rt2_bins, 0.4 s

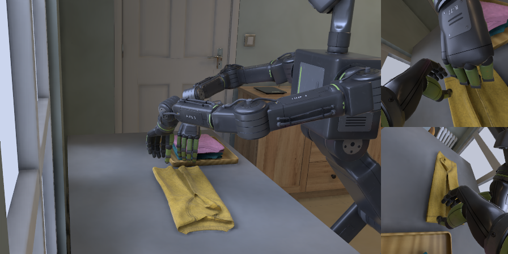R 428 -161 842, 0 2 -100, 26 97 2, 38, tips 15 20 124, 21 73 125, 4 73 125, -13 74 121, -28 76 110. L 531 -147 848, -1 -1 -100, -21 98 0, 38, tips 15 -21 125, 21 -73 125, 4 -73 125, -13 -74 122, -27 -76 109. Base. Camera 705 1187 1331, -18 -95 -27, -98 18 4

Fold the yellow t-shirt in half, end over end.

0 128 126 121 131 128 147 154 128 128 128 128 128 128 128 128 128 128 128 128 128 128 128 131 115 118 128 128 114 155 128 128 128 128 128 128 128 128 128 128 128 128 128 128 128 128 128 128
